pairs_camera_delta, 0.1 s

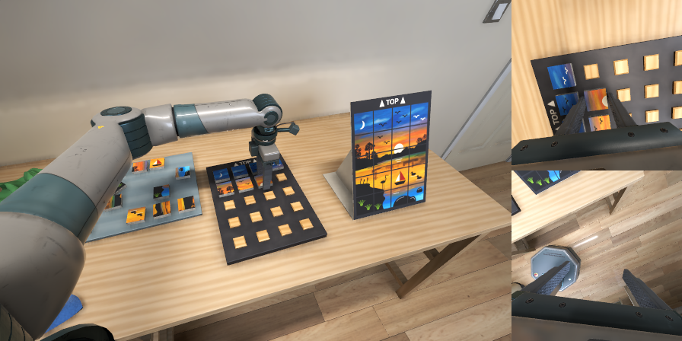R 538 171 305, 0 72 70, 96 20 -21, 128. L 26 29 799, 0 72 70, 28 67 -69, 54. Base. Head 17 44. Camera 610, 0 -72 -70

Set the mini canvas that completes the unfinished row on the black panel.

R: position x=+0 y=+0 z=+0 rotation rx=+0.0 ry=+0.1 rz=-0.1 | L: position x=-6 y=-16 z=-13 | base forward=+0 left=+0 turn_left=+0.0
